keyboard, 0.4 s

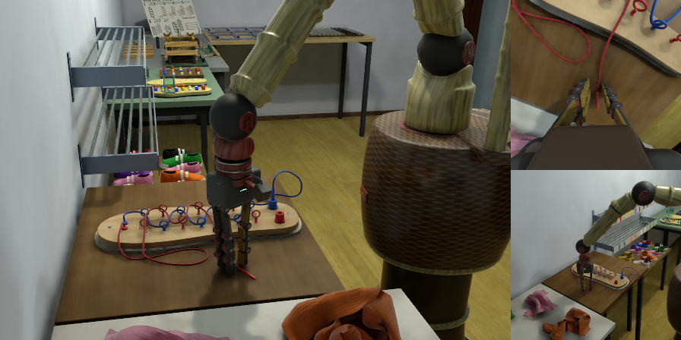R -35 532 890, 0 100 1, 75 -1 66, 26. Camera 556, 0 37 93, 100 -1 0

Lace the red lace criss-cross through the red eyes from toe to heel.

> f4
